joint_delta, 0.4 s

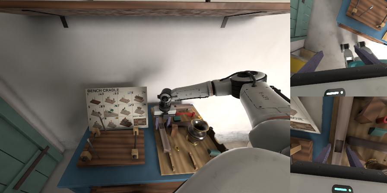R joints 92 64 -117 99 -93 66 63, 435 -370 55, 0 0 -100, -47 -88 0, 61. L joints 120 61 -86 129 -59 103 -107, 300 230 348, 0 0 -100, 0 -100 0, 128. Torso joints 356. Base. Head -33 35. Camera 144 -48 602, 69 -45 -58, -54 -84 0

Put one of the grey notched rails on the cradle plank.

R478491497489489476503500 B500500500
